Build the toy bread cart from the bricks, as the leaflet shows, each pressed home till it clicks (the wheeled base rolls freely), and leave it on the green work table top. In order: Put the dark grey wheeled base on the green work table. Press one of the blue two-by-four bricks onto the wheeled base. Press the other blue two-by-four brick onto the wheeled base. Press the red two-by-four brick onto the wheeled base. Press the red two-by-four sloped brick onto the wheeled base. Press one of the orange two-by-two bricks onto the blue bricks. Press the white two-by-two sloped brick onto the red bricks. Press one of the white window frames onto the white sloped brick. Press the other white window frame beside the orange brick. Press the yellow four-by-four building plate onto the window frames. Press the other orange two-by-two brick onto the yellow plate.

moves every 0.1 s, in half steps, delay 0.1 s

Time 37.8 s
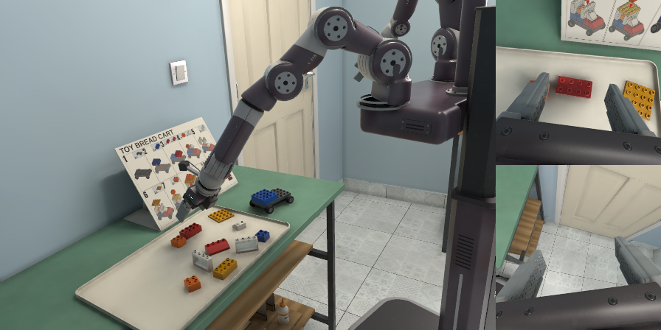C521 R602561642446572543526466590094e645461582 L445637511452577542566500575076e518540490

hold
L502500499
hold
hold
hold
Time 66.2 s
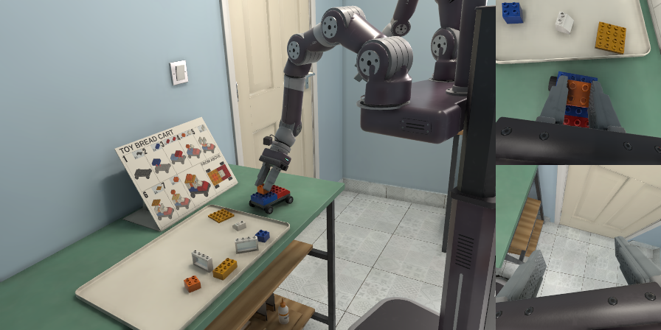C521 R602561642446572543526466590094e645461582 L500637547451577458435500576030e541527553

hold
hold
L499500496
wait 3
L501500498
L501504498
L499506498
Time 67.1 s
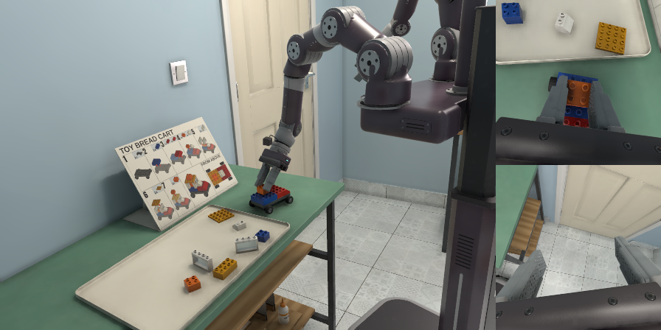C521 R602561642446572543526466590094e645461582 L499637547451577458435500576030e540528553

L501506498
L501504498
L500502500
L500502500
hold
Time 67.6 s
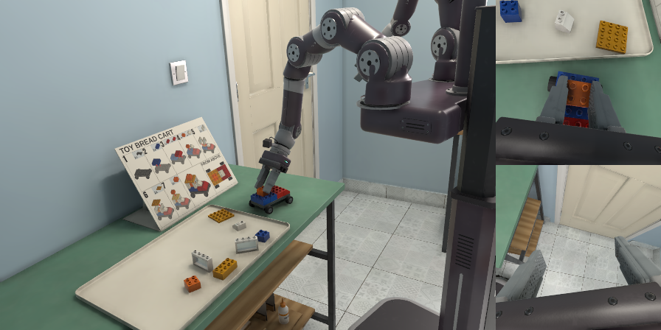C521 R602561642446572543526466590094e645461582 L499639547452577458435500576030e540529553

L501502498
L501504496
R501498498 L501506498
L498506499
L499508498
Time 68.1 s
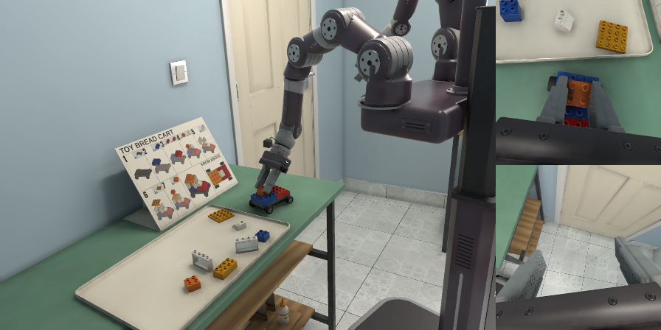C521 R603561642446572543526466590094e645461582 L499639547451576458435500576030e540529553

L499512498502500499500
L497514495
L497518495
hold
hold
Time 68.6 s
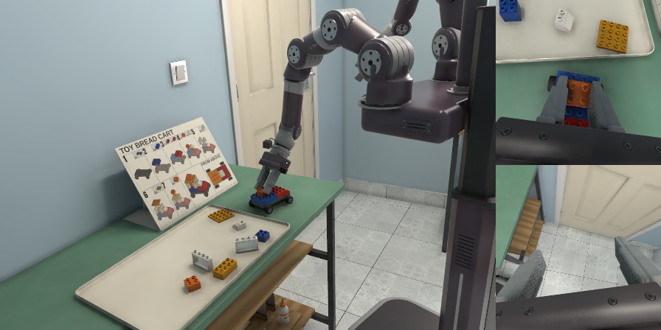C521 R603561642446572543526466590094e645461582 L499640547451577458435500576030e540530553

hold
hold
hold
hold
L499510498
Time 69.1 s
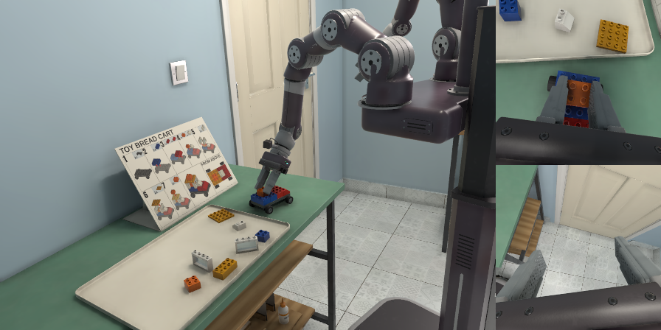C521 R603561642446572543526466590094e645461582 L499640547451576458435500576030e540530553

L501502498502500499514
hold
hold
hold
hold
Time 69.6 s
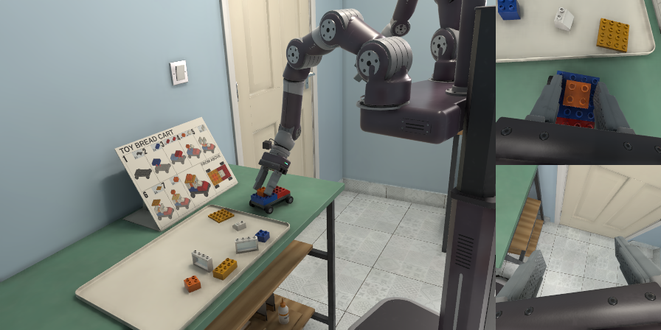C521 R602561642446572543526466590094e645461582 L499640547452577458435500576044e540530553

hold
L501496498
L500482500
L501468498
L496456491498508491500
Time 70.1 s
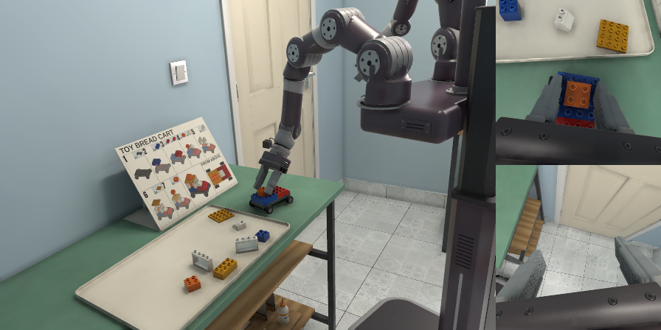C521 R602561642446572543526466590094e645461582 L499637547452577459435500576044e540526553

L488452482498516483500
L478466472501528471500
L472484464502542459500
L469494459505552458500
L470498457510556463500
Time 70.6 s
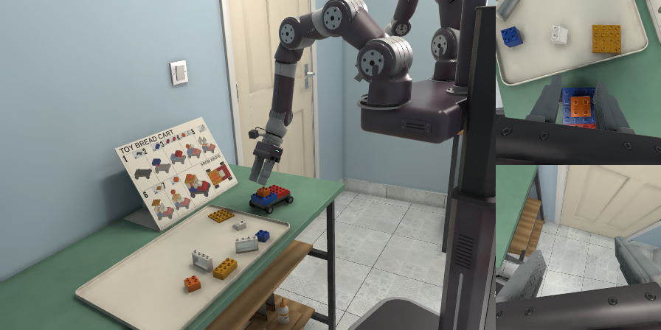C521 R602561642446572543526466590094e645461582 L494629540464589471460513591044e530511540

L474500458514558471500
L475500460518562478500
L477502461520564487500
L481506462522562493500
L485508461522560502500
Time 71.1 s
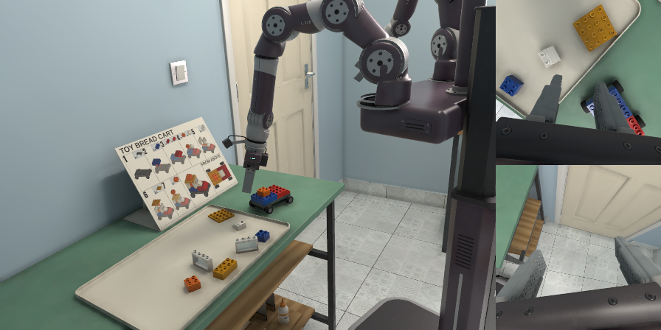C521 R602561642446572543526466590094e645461582 L487630530477597503519501598044e523509516

Re499500502 L485508461522558510500e552548410
Re499500504 L487510462520558520500e552554421
Re499500504 L486512459520558528500e543558431
L488514460519552532500e521552437
Re501502498 L491518463514546533500e505546448
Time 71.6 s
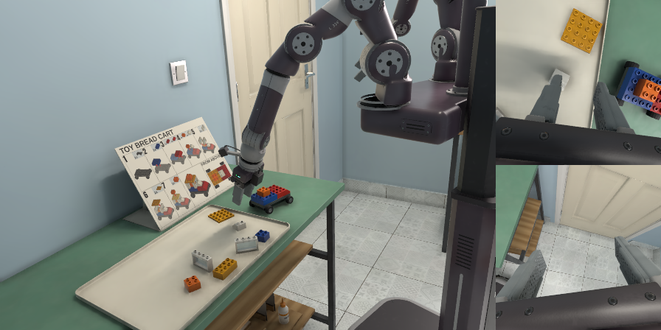C521 R602561642446572543526466590094e645461582 L483634519474589536569491572044e534523495

L494518474509530527500e499536465
L497514487504514516500
L501508496500506506500
L502502499
hold
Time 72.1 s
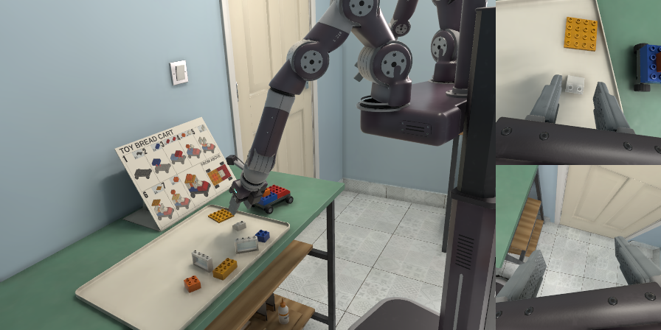C521 R602561642446572543526466590094e645461582 L482637515468582548583500556044e533529490

hold
hold
L498510506
L493524511e476518504
Re499500502 L490538516e469530506
L490546516
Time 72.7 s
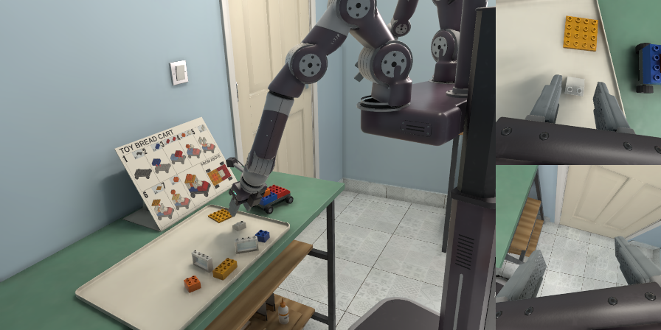C521 R602561642446572543526466590094e645461582 L481641516468582547583500556044e529533491

L493544511500500500500
L499536504
L502524501
L502512499499500502460
L502502499499500502460
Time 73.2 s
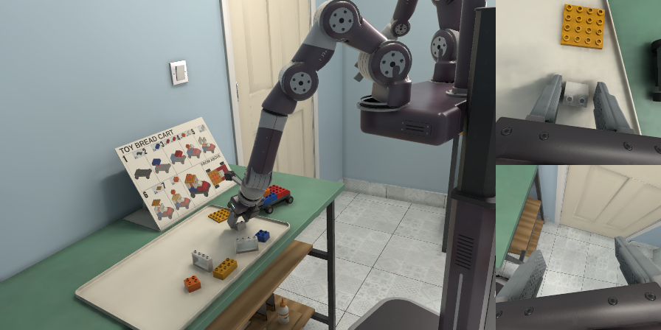C521 R602561642446572543526466590094e645461582 L479651518468582548583499556039e527542492

L502500499500500500469
hold
hold
hold
L502496499
L502482501
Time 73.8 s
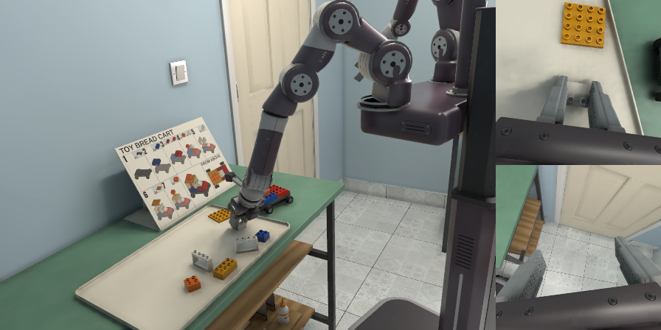C521 R602561642446572543526466590094e645461582 L479652518468582548583500556030e527542492

L501466502500502500500
L506448518500512500500
L512434540499528502500
L522436568499548502500
L533446589501564502500
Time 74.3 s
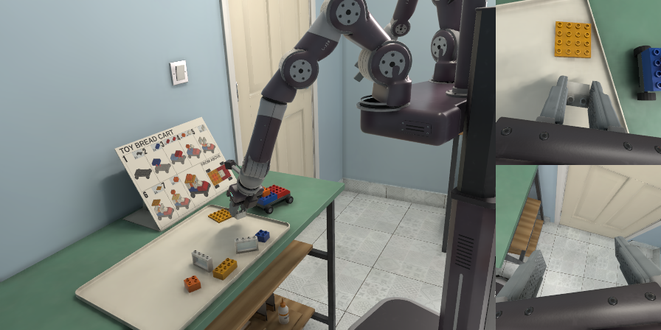C521 R602561642446572543526466590094e645461582 L481639524474582551590502544030e527529495

L542456594501572502500
L553464590501576502500
L562470580502576501500
L569474570501576498500
L574482557499576498500
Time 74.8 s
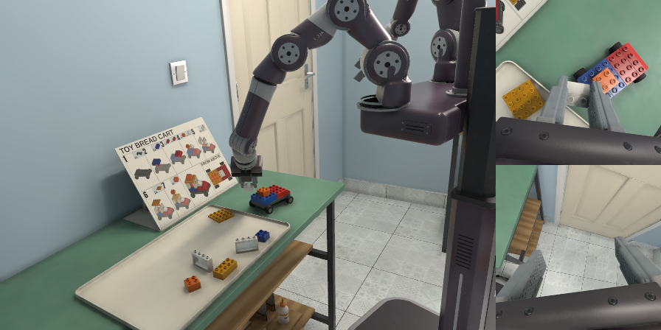C521 R602561642446572543526466590094e645461582 L494630548510582557597504478030e524523508

L575490546499574498500
L569502535499566496500
L558512523497556495500
L538528512499536498500
L518540503500516500500
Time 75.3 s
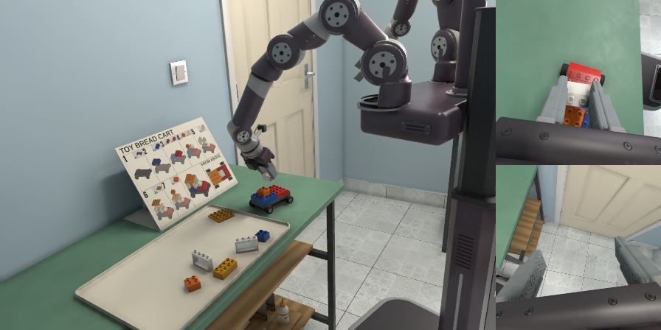C521 R602561642446572543526466590094e645461582 L511630557542582539568500427030e523527519

L506534500
L501518498
L501506498
L502502499500500500500
hold
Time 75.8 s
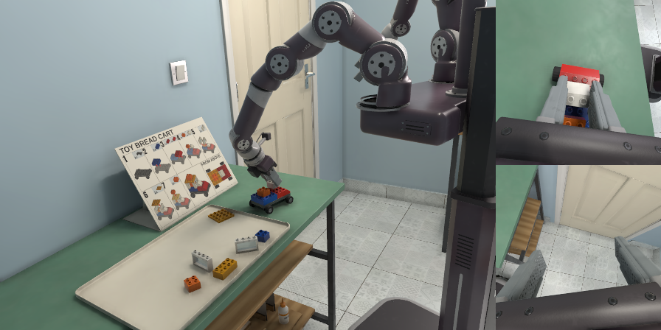C521 R602561642446572543526466590094e645461582 L512637557543582538565500424030e522532520

hold
hold
L503500497
L503504495
L501506496
L501506498
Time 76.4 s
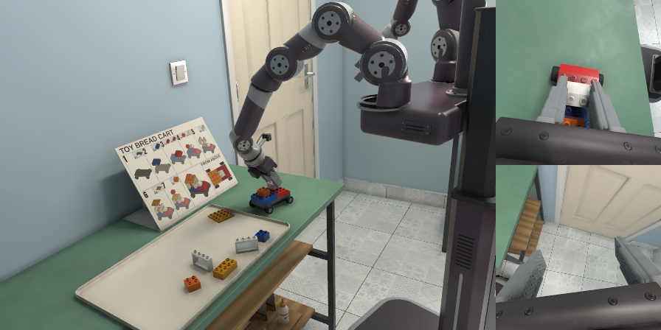C521 R602561642446572543526466590094e645461582 L512637557544582538565500424030e522532520

L500504500
L502502501
L502502501
hold
L501500498
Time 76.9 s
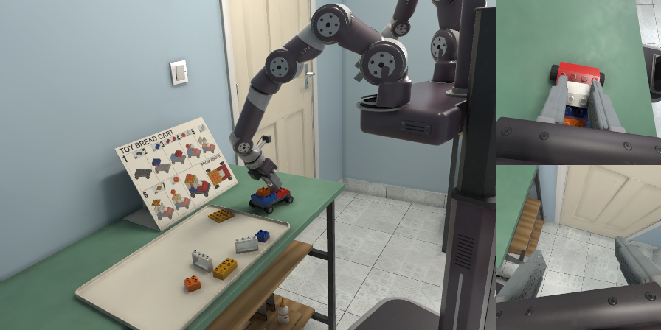C521 R602561642446572543526466590094e645461582 L512639557544582537565500424030e522534520

L503502497
L502504499
L502504501
L502506501
L502510501
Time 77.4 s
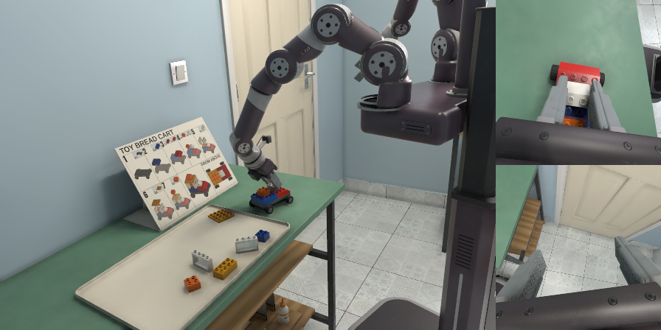C521 R602561642446572543526466590094e645461582 L512639557544582538565500424030e522534520

L504514501499500502500
L504516501
hold
hold
hold
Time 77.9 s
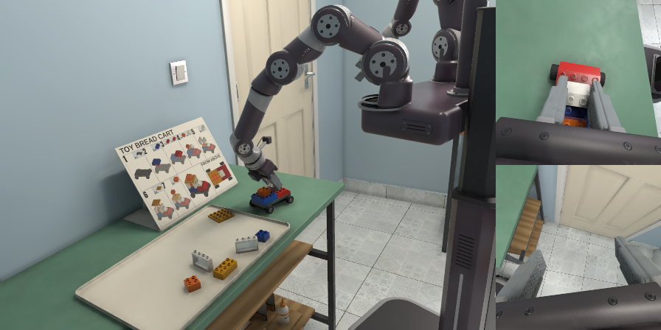C521 R603561642446572543526466590094e645461582 L513640557544582538565500424030e522535520

hold
hold
hold
L502508499
L501502498499500502514
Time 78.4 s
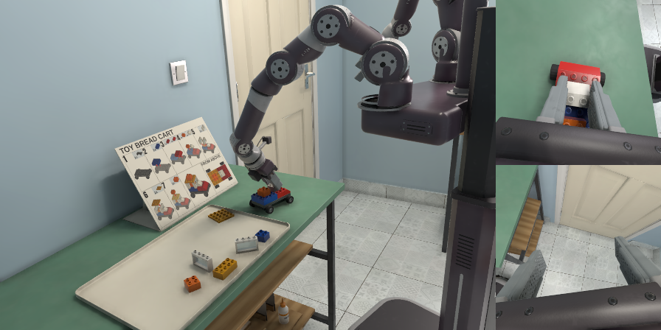C521 R603561642446572543526466590094e645461582 L512640557544582538565500424030e522535520

L501500498
hold
hold
L502496499500500500500
hold
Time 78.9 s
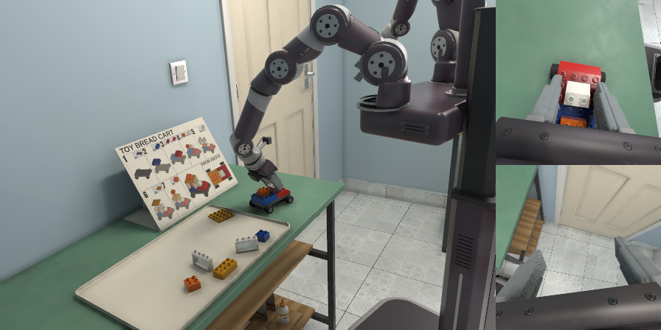C521 R602561642446572543526466590094e645461582 L512640557543582537565500424044e522535520

L501496498
L501484498
L500468500500498500500
L490454497496490501500
L477450492491478502500
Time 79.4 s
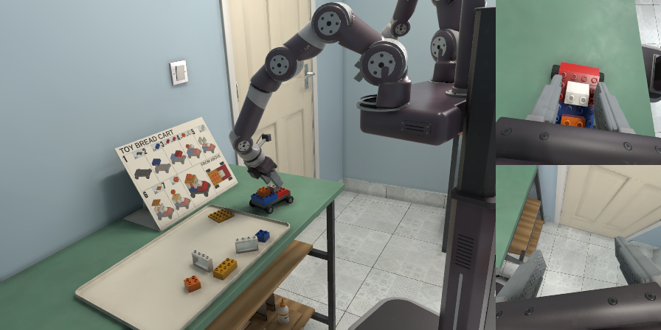C521 R602561642446572543526466590094e645461582 L512635557543582538566500425044e523529519

L460464487487458503500e508460484
L445480481481442501532e503472482
L434488475481434501500e498478483
L434494468481432503500
L433494464482430504500
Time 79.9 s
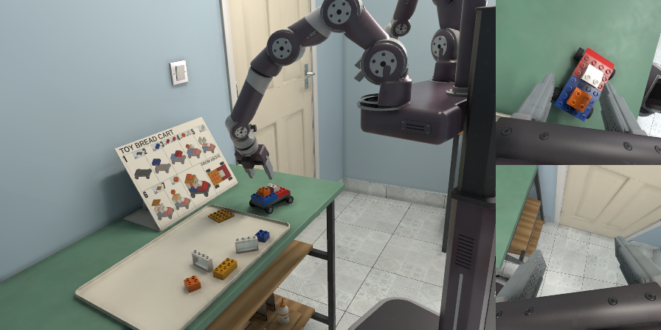C521 R602561642446572543526466590094e645461583 L498628552522589540593493465076e523520515

L436494459484430504500
L438494453484430504500
L439496449486430505500
L442498446488430505500
L446498438490430506500
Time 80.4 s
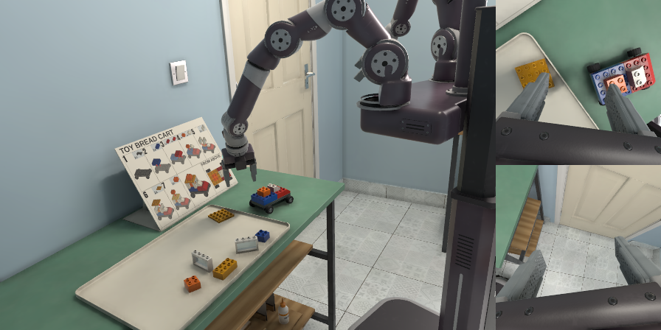C521 R602561642446572543526466590094e645461583 L480627540494595532595495532076e521515511

L449500433492430508500
L452500430492428508500
L457502427492428508500
L460502423493430511500
L467504419495430513500
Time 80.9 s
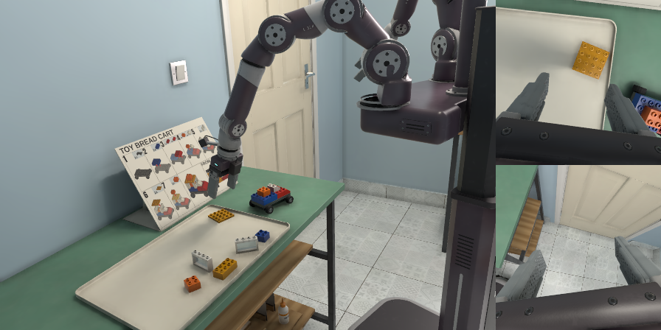C521 R602561642446572543526466590094e645461583 L467628522473595514554504584076e515512507

L473504414494428515500
L477506413496430515500
L482506411495430517500e481514487
Re501502496 L487506408495430519500e483518487
L493508407494432521500
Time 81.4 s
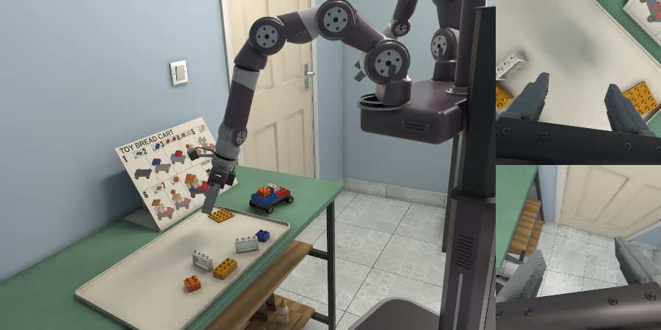C521 R602561642446572543526466590094e645460583 L459629501460591490496509599076e511513503

L500510407496432524500
L504510406495432526500
L510512414495438526500
L513514427494448523500
L509514451494466515500
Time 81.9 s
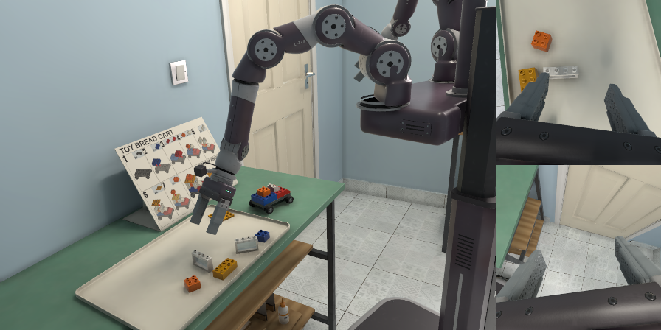C521 R602561642446572543526466590094e645461582 L459633474457580458433503574076e509523498

L509512475496484507500
L504506491499494504500
hold
hold
hold
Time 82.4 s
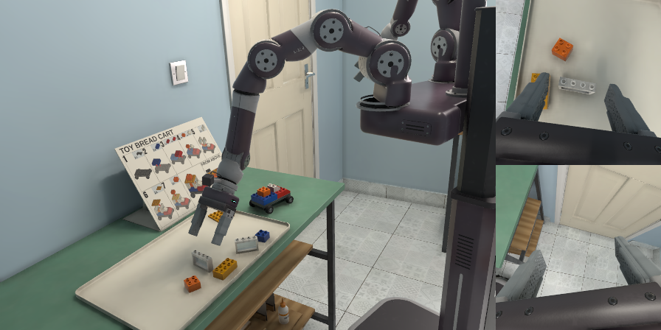C521 R602561642446572543526466590094e645461582 L459635469458577451424500565076e509526497

hold
hold
hold
L504496501
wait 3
L497510495500500500496
L490524491500502500500
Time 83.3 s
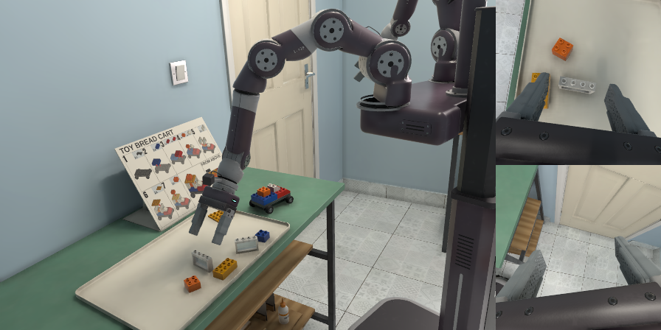C521 R602561642446572543526466590094e645461582 L459636470458577452424500565076e509527497

L485538486
L485548486499502502500
L490546491499502502500
L497538495
L501524498
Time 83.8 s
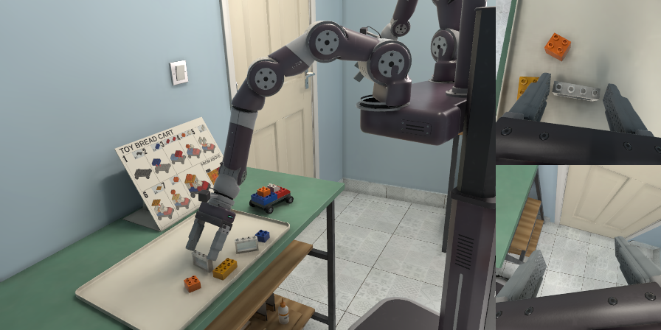C521 R602561642446572543526466590094e645461582 L456647467458577452425500566072e507540495

L504512501500502500460
L504502501500500500460
L502498501499500502460
L500498500499500502490
L502498499500500500490
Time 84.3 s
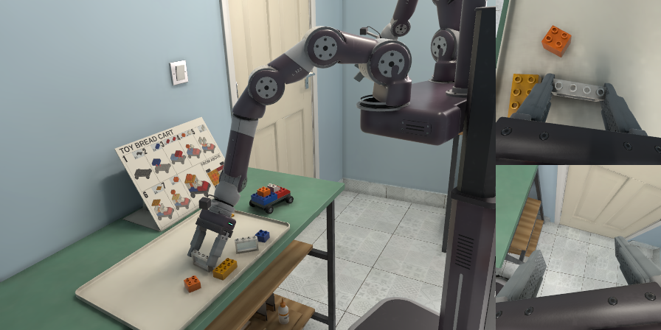C521 R602561642446572543526466590094e645461582 L456650467457576452425500566063e508542495

L502498499500500500490
L502494499
L502480501
L503464505
L504448524
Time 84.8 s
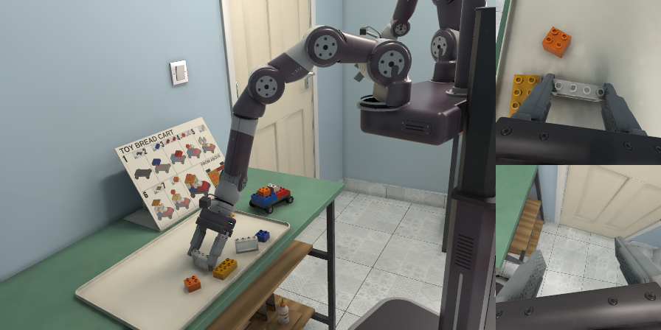C521 R602561642446572543526466590094e645461582 L456648467457576452425500566063e508538495

L504440549502502501500
L509448585502504499500
L516458614502504499500
L523466624502504499500
L531472626504504499500
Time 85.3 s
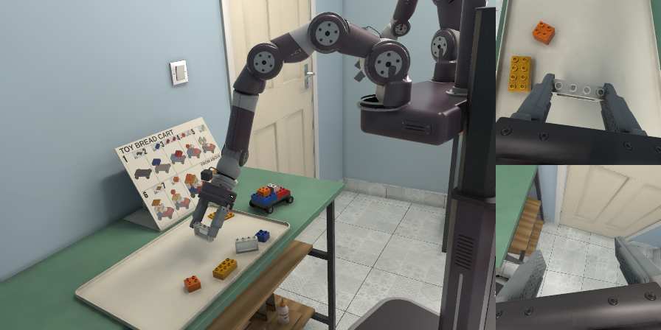C521 R602561642446572543526466590094e645461582 L458635487456577454427499568063e510525512

L544476625504504499500
L553478621502504499500
L563480616501506498500
L570484611501506498500
L580488606501504498500
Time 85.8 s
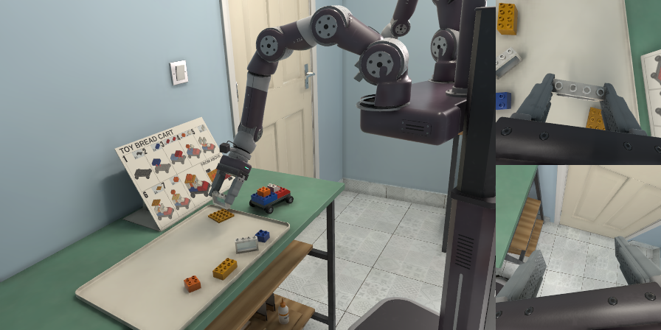C521 R602561642446572543526466590094e645461582 L469629517454578457430498571063e519520530

L587492601501504498500
L596496593498506499500
L601500582498506499500
L594508566498504499500
L580516550
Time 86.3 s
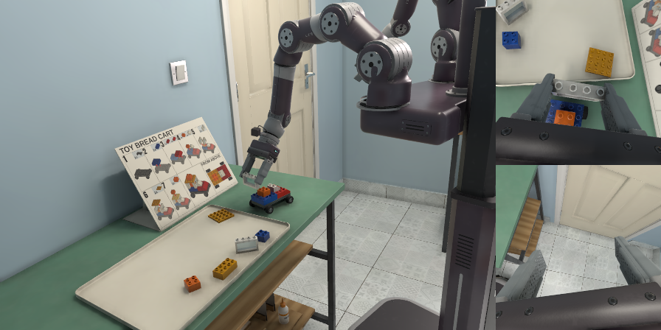C521 R602561642446572543526466590094e645461582 L496627546451577458434499575063e540518553

L551518528499502498500
L520514509
L506508502
hold
hold
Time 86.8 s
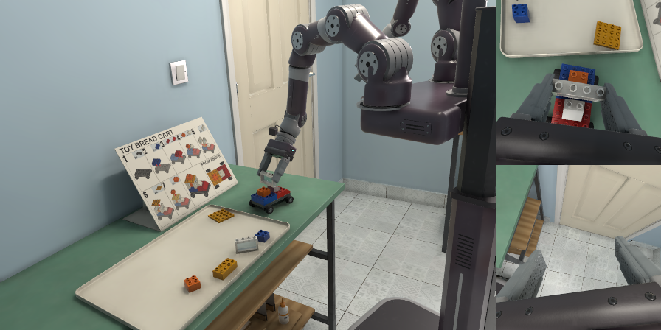C521 R602561642446572543526466590094e645461582 L504631551451577458435500576063e544521557

hold
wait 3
L499500498
hold
hold
hold
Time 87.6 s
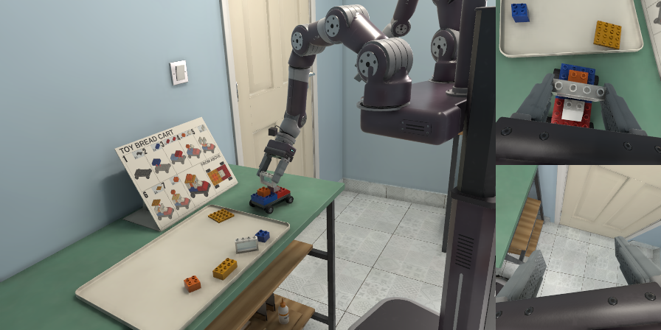C521 R602561642446572543526466590094e645461582 L504631551451577458435500576063e544521557

L501502498505500497500
L501508498511500490500
L501510498513498483500
L499510498515498481500
L497508497517500482500
L499504496511500488500
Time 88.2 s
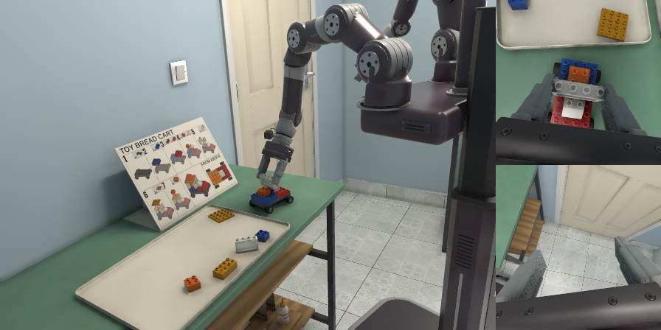C521 R602561642446572543526466590094e645461582 L504633551461586466434500575063e539517552

L501500496
L501500498
L499500498
L499500498494500507500
L501500498488500515500
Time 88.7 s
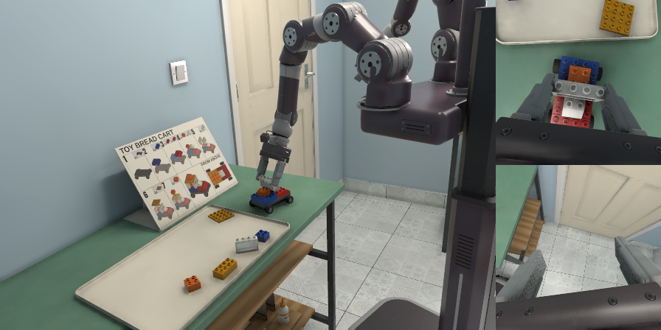C521 R602561642446572543526466590094e645461582 L504634550464588469434500575063e538518552

L504502499485502517500
L504504501486502515500
L504504501488500515500
L504506499491500510500
L502508499
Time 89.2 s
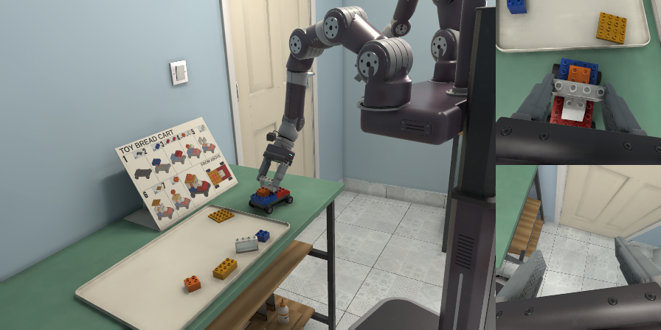C521 R602561642446572543526466590094e645461582 L504635551452577459435500576063e544525557

L501506498
hold
hold
hold
L501500498
L501502498
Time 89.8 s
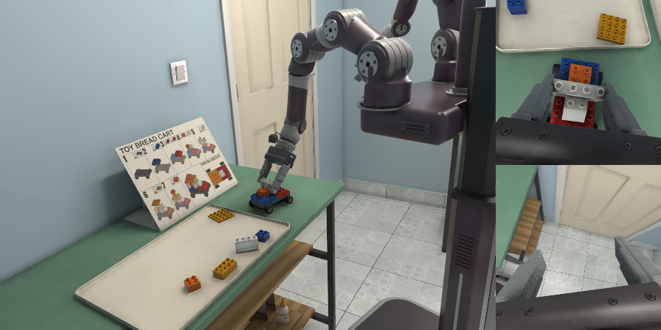C521 R602561642446572543526466590094e645461582 L504637551452577458435500576063e544526557

L501502498
L500502500
L498502499
L498502499
hold
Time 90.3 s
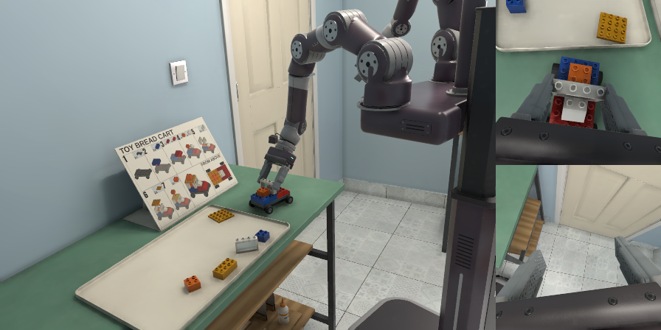C521 R602561642446572543526466590094e645461582 L504637551452577458435501576063e544527557

L502500499
L503502497
hold
L501504496
L499504498
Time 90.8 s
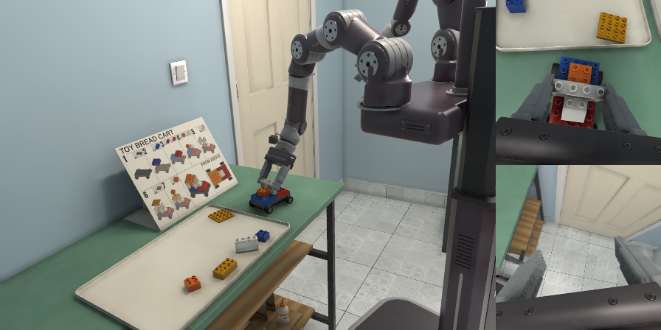C521 R602561642446572543526466590094e645461582 L504637551451577458435500576063e544527557

L499508498
L499510496
L499514496502500499500
L497516495
L499516496
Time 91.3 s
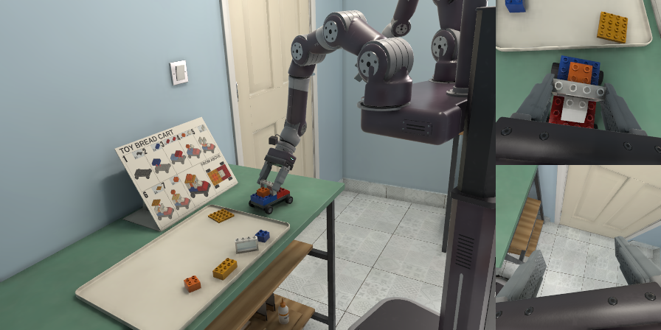C521 R603561642446572543526466590094e645461582 L504638551451576458435501576063e543528557

hold
L497516495503500497500
hold
hold
L499516496
